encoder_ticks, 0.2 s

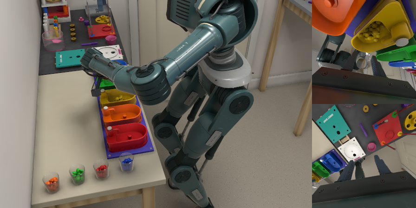R joints 106 84 -101 120 -86 94 -127, 354 -378 209, 0 0 -100, -30 -95 0, 60. L joints 74 33 -95 98 114 -76 88, 324 53 79, -55 -32 -77, 50 -87 0, 44. Torso joints 410. Base. Camera 456 1056 801, -18 -76 -63, -97 23 0
3254,3007,904,3413,1068,3116,603,60,2885,2426,964,3167,3350,1182,3046,44,410,0,0,2048

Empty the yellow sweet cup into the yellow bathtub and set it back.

3254,3007,904,3413,1068,3117,604,60,2940,2445,946,3254,3272,1195,3136,41,410,0,0,2048
